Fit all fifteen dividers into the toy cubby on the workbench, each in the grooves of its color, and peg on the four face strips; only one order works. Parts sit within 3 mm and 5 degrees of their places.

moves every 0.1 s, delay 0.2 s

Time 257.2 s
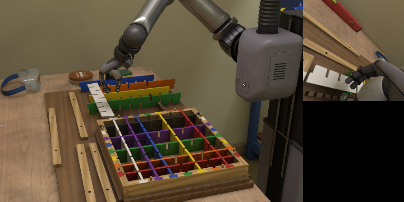C523 R466625562513599510402511516018t512524605i520555606m505555605r492534556e521552614

R498499508500463490500
R497499508501463490500
R498499508502463490500e493521520
R498500508503463490500e492521515
R499500508504463491500e492519510
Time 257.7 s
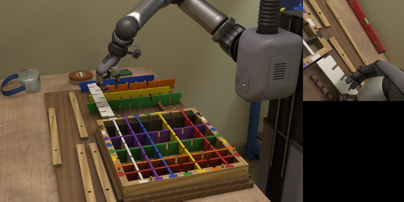C523 R465625566520596519410526464018t512524605i520555606m505555605r492534556e519559627

R499500508506463492500e492516504
R499500508507463493500
R500500508508463493500
R500500508508463493500
R500500508509463494500
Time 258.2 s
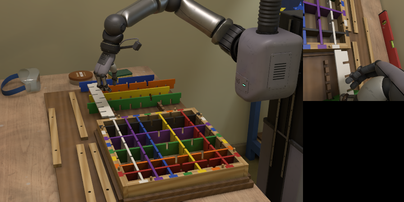C523 R464626571516591537445540426018t512524605i520555606m505555605r492534556e516566628

R500500507509462496500
R501500508510462497500
R501500508510463498500e495505494
R502500509510463499500e496505497
R501500509510463500500e498503499
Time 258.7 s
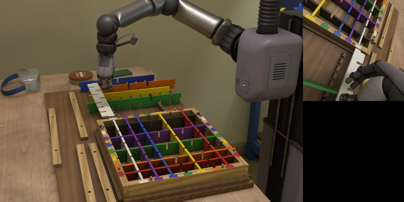C523 R463626575497585553493553415018t512524605i520555606m505555605r492534556e513568625

R502500509510463501500e500501501
R502500509511463502500e502499503
R502500510510463504500e503499507
R502500510510463505500e505498510
R502500511509464506500e506499514
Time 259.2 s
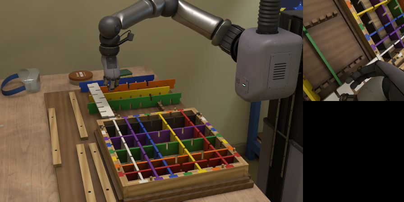C523 R462626579465576555535565432018t512524605i520555606m505555605r492534556e513569626

R502500511508464506500
R501500512507463507500
R501500512507463508500
R501500512506463509500
R501500512505464509500e514510531
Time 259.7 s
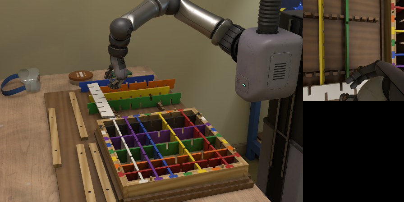C523 R461626584433565535556576466018t512524605i520555606m505555605r492534556e517569634

R501500512503463509500
R500501513502463510500
R499502514501464510500
R499510512501468509500
R500520510500473508500
